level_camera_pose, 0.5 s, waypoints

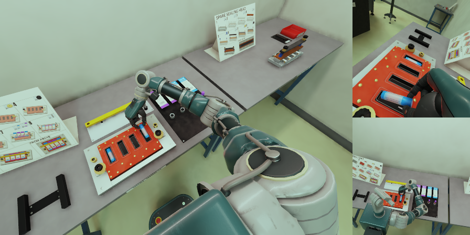R -172 578 340, 16 96 -23, -82 0 -58, 5, tips 15 32 124, 16 59 125, 6 45 63, -10 42 56, -22 42 51. Base. Head -30 56. Camera 1540, 0 83 56, 100 0 0
R457645335516596477418500442005t500500500i500500500m500500500r500500500l500500500 B500500500 E500500

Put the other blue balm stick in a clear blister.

R457652333517596476418500442000t502513496i501488496r500499500 E501499
